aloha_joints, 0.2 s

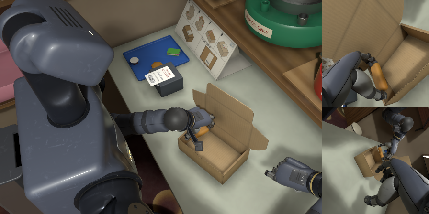R joints 37 26 -29 79 87 -94 -111, 522 -129 178, 24 36 -90, -66 74 12, 47, tips 15 5 124, 15 89 125, 6 44 74, -10 41 66, -22 39 60. L joints -6 12 -32 125 -27 -93 34, 389 167 114, -4 24 -97, -98 -19 0, 79, tips 15 1 124, 24 -92 126, 6 -93 126, -10 -41 63, -21 -40 57. Torso joints 827. Base. Camera 124 -419 1064, 15 61 -78, 93 -35 -10
[-0.097, 0.216, -0.552, 2.176, -0.470, -1.630, 0.597, 0.82, 0.015, 0.001, 0.124, 0.024, -0.092, 0.126, 0.006, -0.093, 0.126, -0.010, -0.041, 0.063, -0.021, -0.040, 0.057, 0.641, 0.459, -0.498, 1.377, 1.526, -1.646, -1.937, 0.49, 0.015, 0.005, 0.124, 0.015, 0.089, 0.125, 0.006, 0.044, 0.074, -0.010, 0.041, 0.066, -0.022, 0.039, 0.060, 0.827, 0.000, 0.000, 0.000]

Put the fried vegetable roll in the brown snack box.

[-0.101, 0.218, -0.550, 2.174, -0.470, -1.622, 0.601, 0.78, 0.016, -0.002, 0.125, 0.024, -0.089, 0.126, 0.006, -0.093, 0.126, -0.010, -0.041, 0.062, -0.021, -0.040, 0.057, 0.639, 0.460, -0.498, 1.380, 1.527, -1.646, -1.936, 0.48, 0.015, 0.005, 0.124, 0.016, 0.089, 0.125, 0.006, 0.044, 0.074, -0.010, 0.041, 0.065, -0.021, 0.039, 0.060, 0.827, 0.000, 0.000, 0.000]
